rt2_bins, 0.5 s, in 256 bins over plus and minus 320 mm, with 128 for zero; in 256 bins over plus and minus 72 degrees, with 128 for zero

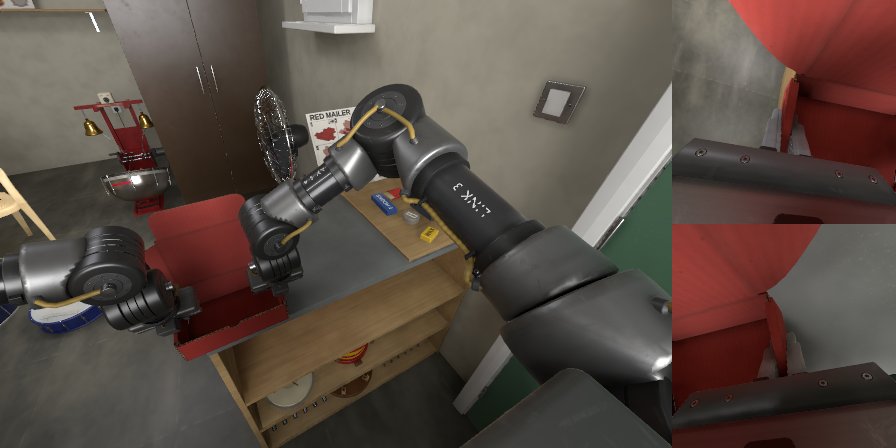R 578 -96 891, 47 -1 -88, -2 -100 0, 9. L 581 115 894, 48 -1 -88, -2 -100 0, 9. Base. Camera 120 -36 1418, 71 -35 -61, -44 -90 0

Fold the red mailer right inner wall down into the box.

0 128 128 128 128 128 128 244 128 128 128 128 128 128 245 174 127 123
